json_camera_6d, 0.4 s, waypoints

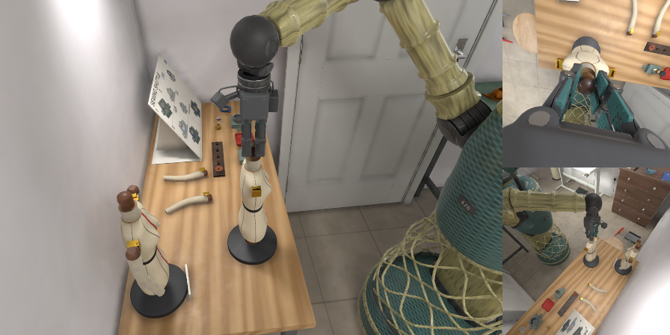R 4 -53 733, -1 74 67, -1 -67 74, 26. Base. Camera 1614, 0 -74 -67
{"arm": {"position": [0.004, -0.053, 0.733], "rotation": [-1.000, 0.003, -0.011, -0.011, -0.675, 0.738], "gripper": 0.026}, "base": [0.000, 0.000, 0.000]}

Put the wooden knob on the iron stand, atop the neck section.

{"arm": {"position": [0.004, -0.050, 0.736], "rotation": [-1.000, 0.004, -0.011, -0.011, -0.675, 0.738], "gripper": 0.015}, "base": [0.000, 0.000, 0.000]}
